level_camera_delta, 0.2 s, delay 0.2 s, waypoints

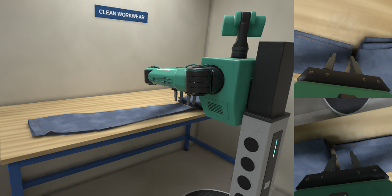R 336 398 1425, -6 100 7, -82 -1 -57, 45. L 263 399 1529, 5 100 -7, 82 0 57, 45. Base. Camera 1248, 1 25 97, 100 -5 0

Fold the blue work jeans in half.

R497520500500500500500 L501522496500502501500 B500501500
